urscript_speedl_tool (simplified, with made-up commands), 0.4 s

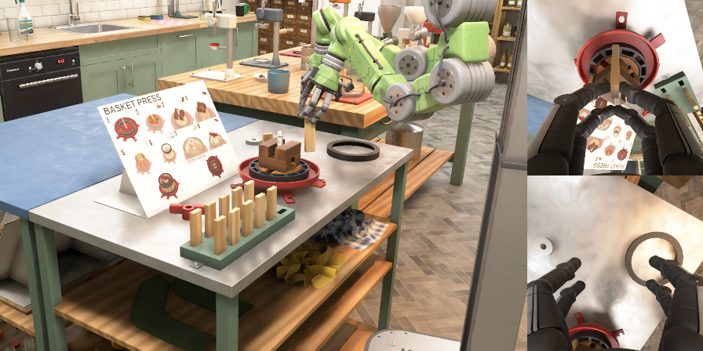R 202 437 1920, 1 98 19, 99 1 -10, 89, tips 19 -52 147, 18 53 147, -18 53 147, -18 -52 147. L 134 429 1612, -40 91 -11, 25 0 -97, 6, tips 18 10 146, 18 -12 146, -18 -6 145, -18 5 145. Base. Camera 630, 1 36 93, 100 -2 0

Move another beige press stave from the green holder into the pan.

right: speedl(in_tool([0.001, 0.000, 0.001, 0.00, 0.00, 0.00]), a=5)
right: rq_move(74)
right: set_thumb([0.000, 0.000, 0.000])
right: set_index([0.000, 0.000, 0.000])
right: set_middle([0.000, 0.000, 0.000])
right: set_ring([0.000, 0.000, 0.000])
left: speedl(in_tool([-0.091, -0.129, 0.099, 0.23, -0.07, 0.51]), a=5)
left: rq_move(255)
left: set_thumb([0.000, 0.000, 0.000])
left: set_index([0.000, 0.000, 0.000])
left: set_middle([0.000, 0.000, 0.000])
left: set_ring([0.000, 0.000, 0.000])
set_base([0.000, 0.000, 0.000])
